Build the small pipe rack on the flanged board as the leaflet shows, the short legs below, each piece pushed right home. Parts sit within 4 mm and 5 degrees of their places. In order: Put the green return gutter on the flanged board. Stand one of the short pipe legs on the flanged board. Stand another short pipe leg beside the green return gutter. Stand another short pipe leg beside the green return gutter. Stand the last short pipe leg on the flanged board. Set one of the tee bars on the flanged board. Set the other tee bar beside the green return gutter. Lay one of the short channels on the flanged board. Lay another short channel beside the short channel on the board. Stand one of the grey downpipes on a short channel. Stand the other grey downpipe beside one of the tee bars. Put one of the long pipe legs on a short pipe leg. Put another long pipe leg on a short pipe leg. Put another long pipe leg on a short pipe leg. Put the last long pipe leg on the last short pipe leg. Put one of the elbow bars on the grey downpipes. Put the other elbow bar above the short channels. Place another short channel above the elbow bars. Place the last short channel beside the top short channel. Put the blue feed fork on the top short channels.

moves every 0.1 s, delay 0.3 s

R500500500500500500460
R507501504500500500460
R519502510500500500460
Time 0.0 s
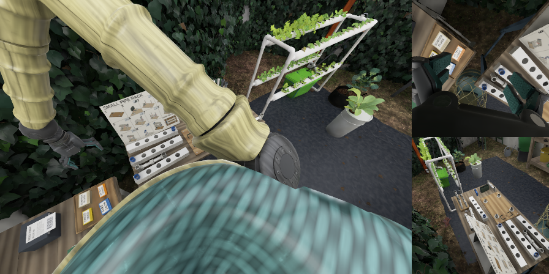C556 R356654318500600500560500580112e432504329

R532503517500501500469
R542504523
R546506526500502500500e521488518
R547506527e522489518
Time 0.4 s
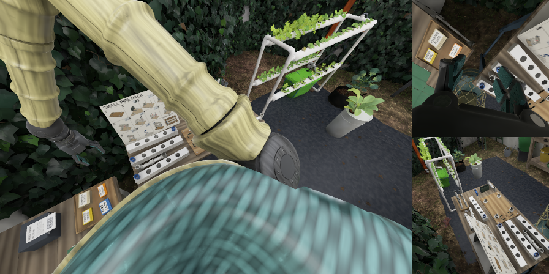C556 R364655322500600500561500579056e436501331

R547506526500501500500e522490516
R547506525500501499500e521491515
R546505526500502499500e520492515
R546505526e520492515
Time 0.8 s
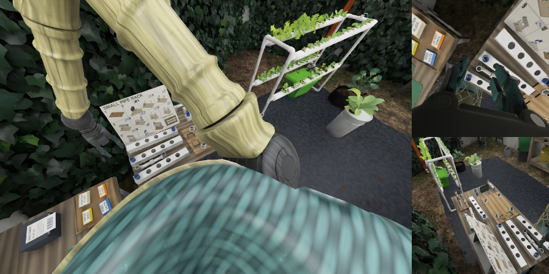C556 R384657334500600499562501578056e445496339

R547506526500502500500e520493514
R547506526e520494514
R547506526501502499500e521496515
R546505525e521497515
